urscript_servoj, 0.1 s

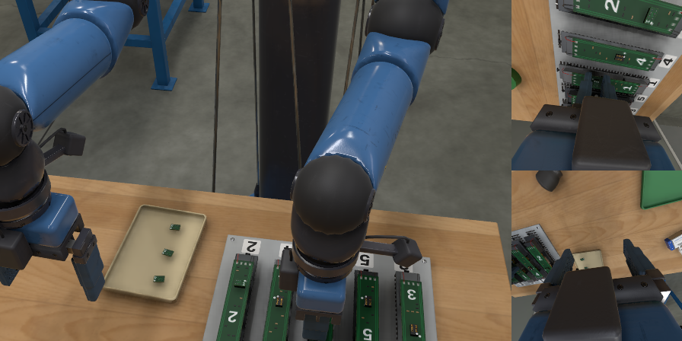R joints -4 31 74 0 -105 4, 613 -177 991, 0 0 -100, 0 -100 0, 94. L joints -11 21 74 0 -95 -76, 558 123 909, 0 0 -100, -100 -6 0, 20. Torso joints 798. Camera 931 129 1519, -70 -15 -70, -20 98 -1
servoj([-0.0727, 0.5384, 1.2871, -0.0001, -1.8259, 0.0734]) # right
rq_move(0) # right
servoj([-0.1907, 0.3742, 1.2933, 0.0033, -1.6660, -1.3240]) # left
rq_move(200) # left
set_torso([0.798])

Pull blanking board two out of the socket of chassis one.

servoj([-0.1905, 0.3740, 1.2937, 0.0042, -1.6657, -1.3242]) # left
rq_move(254) # left
